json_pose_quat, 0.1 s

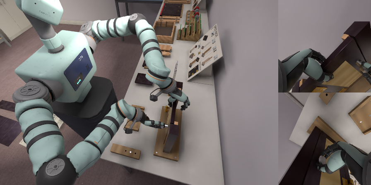R 520 -138 219, 100 0 -2, -2 30 -95, 21, tips 10 21 104, 20 54 105, 5 55 104. L 570 -61 278, 0 0 -100, -100 0 0, 37, tips 12 -15 104, 18 -63 105, 4 -64 105. Base. Camera 516 -396 795, -20 58 -79, 96 26 -6
{"right": {"position": [0.520, -0.138, 0.219], "rotation": [0.564, -0.421, 0.578, -0.415], "gripper": 0.021, "thumb": [0.010, 0.021, 0.104], "index": [0.020, 0.054, 0.105], "middle": [0.005, 0.055, 0.104]}, "left": {"position": [0.570, -0.061, 0.278], "rotation": [0.000, -0.707, 0.707, 0.000], "gripper": 0.037, "thumb": [0.012, -0.015, 0.104], "index": [0.018, -0.063, 0.105], "middle": [0.004, -0.064, 0.105]}, "base": [0.000, 0.000, 0.000]}

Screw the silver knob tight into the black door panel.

{"right": {"position": [0.521, -0.138, 0.218], "rotation": [0.646, -0.277, 0.659, -0.268], "gripper": 0.006, "thumb": [0.014, 0.038, 0.099], "index": [0.019, 0.048, 0.103], "middle": [0.005, 0.051, 0.103]}, "left": {"position": [0.573, -0.061, 0.278], "rotation": [0.001, -0.707, 0.707, 0.000], "gripper": 0.022, "thumb": [0.013, -0.028, 0.102], "index": [0.018, -0.064, 0.105]}}
